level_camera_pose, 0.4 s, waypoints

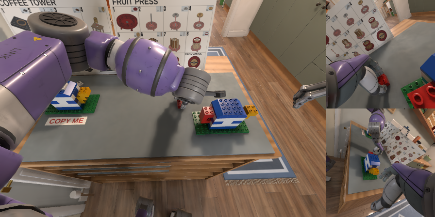R 406 273 184, 0 100 0, -80 0 60, 73, tips 15 3 124, 23 91 125, 6 91 125, -10 40 66. L 75 406 316, 0 100 0, 8 0 -100, 27, tips 15 -25 124, 23 -67 125, 6 -68 125, -10 -40 64. Base. Head 15 55. Camera 434, 0 82 57, 100 0 0
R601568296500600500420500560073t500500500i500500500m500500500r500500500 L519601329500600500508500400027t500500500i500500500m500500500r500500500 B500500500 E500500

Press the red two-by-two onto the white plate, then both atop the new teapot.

Ri500501500 L519600329500600500508500400012t502483496i499510498m499509497r500500496
